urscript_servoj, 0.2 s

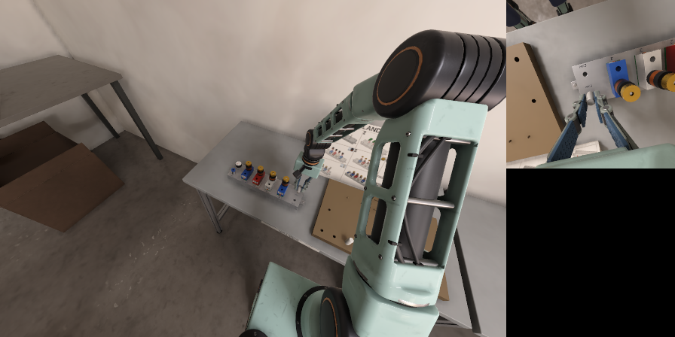R joints -12 37 8 111 -9 33 30, 468 142 52, 0 0 -100, 9 100 0, 18. Torso joints 436. Base. Head 24 50. Camera -10 166 694, 59 26 -77, 40 -92 0
servoj([-0.2065, 0.6385, 0.1332, 1.9291, -0.1484, 0.5836, 0.5248])
rq_move(223)
set_torso([0.436])
set_base([0.000, 0.000, 0.0000])
set_head([0.4130, 0.8742])

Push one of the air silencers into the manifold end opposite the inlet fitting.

servoj([-0.2093, 0.6545, 0.1296, 1.9292, -0.1511, 0.5677, 0.5270])
rq_move(238)
